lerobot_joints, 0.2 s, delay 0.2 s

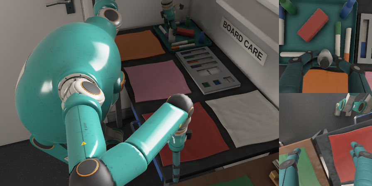R joints 87 102 -50 135 104 -86 -40, 369 -300 870, -1 0 -100, -13 99 0, 126, tips 0 -75 146, 12 74 147, -12 74 147. L joints 95 131 -77 124 -83 62 -48, 383 499 869, 23 9 -97, 37 -93 0, 28, tips 0 23 146, 12 -21 147, -12 -23 147. Torso joints 356. Base. Camera 306 -811 1622, -6 73 -68, 100 7 -1
{"right_j1.pos": 87.2, "right_j2.pos": 102.3, "right_j3.pos": -49.6, "right_j4.pos": 134.9, "right_j5.pos": 103.7, "right_j6.pos": -86.0, "right_j7.pos": -39.5, "right_grip.pos": 100, "right_thumb_x.pos": 0.0, "right_thumb_y.pos": -74.9, "right_thumb_z.pos": 145.6, "right_index_x.pos": 11.5, "right_index_y.pos": 73.6, "right_index_z.pos": 146.7, "right_middle_x.pos": -11.5, "right_middle_y.pos": 73.6, "right_middle_z.pos": 146.7, "left_j1.pos": 94.6, "left_j2.pos": 130.5, "left_j3.pos": -77.4, "left_j4.pos": 124.5, "left_j5.pos": -82.7, "left_j6.pos": 61.8, "left_j7.pos": -48.1, "left_grip.pos": 22, "left_thumb_x.pos": 0.0, "left_thumb_y.pos": 23.1, "left_thumb_z.pos": 145.7, "left_index_x.pos": 11.5, "left_index_y.pos": -20.8, "left_index_z.pos": 146.8, "left_middle_x.pos": -11.5, "left_middle_y.pos": -22.7, "left_middle_z.pos": 147.1, "t1.pos": 355.9, "forward.pos": 0.0, "left.pos": 0.0, "turn_left.pos": 0.0}

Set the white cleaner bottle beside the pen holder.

{"right_j1.pos": 87.2, "right_j2.pos": 102.4, "right_j3.pos": -49.6, "right_j4.pos": 135.0, "right_j5.pos": 103.7, "right_j6.pos": -85.9, "right_j7.pos": -39.6, "right_grip.pos": 100, "right_thumb_x.pos": 0.0, "right_thumb_y.pos": -74.9, "right_thumb_z.pos": 145.6, "right_index_x.pos": 11.5, "right_index_y.pos": 73.6, "right_index_z.pos": 146.8, "right_middle_x.pos": -11.5, "right_middle_y.pos": 73.6, "right_middle_z.pos": 146.8, "left_j1.pos": 95.2, "left_j2.pos": 131.2, "left_j3.pos": -75.3, "left_j4.pos": 124.0, "left_j5.pos": -80.9, "left_j6.pos": 64.2, "left_j7.pos": -49.1, "left_grip.pos": 10, "left_thumb_x.pos": 0.0, "left_thumb_y.pos": 8.4, "left_thumb_z.pos": 140.9, "left_index_x.pos": 11.5, "left_index_y.pos": -11.7, "left_index_z.pos": 144.1, "left_middle_x.pos": -11.5, "left_middle_y.pos": -10.6, "left_middle_z.pos": 143.1, "t1.pos": 355.9, "forward.pos": -0.3, "left.pos": 0.0, "turn_left.pos": 0.0}
